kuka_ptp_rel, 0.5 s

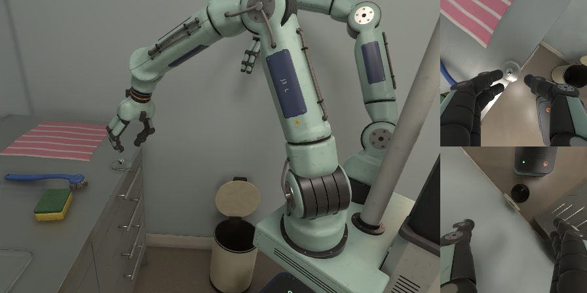R joints -10 24 7 66 -61 116 -114, 599 -231 1206, 0 0 -100, 0 100 0, 152, tips 0 -92 177, 15 90 178, -15 90 178. L joints -36 28 -58 102 -2 42 51, 636 376 1004, 33 8 -94, -8 -99 -12, 40, tips 0 33 176, 15 -30 178, -15 -31 178. Torso joints 470. Camera -138 784 1442, 60 -66 -46, -71 -70 9

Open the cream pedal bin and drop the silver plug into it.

L: PTP_REL {A1 2.99, A2 1.93, A3 1.52, A4 -1.86, A5 1.79, A6 -0.52, A7 -0.46}
L: GRIP(41.9)
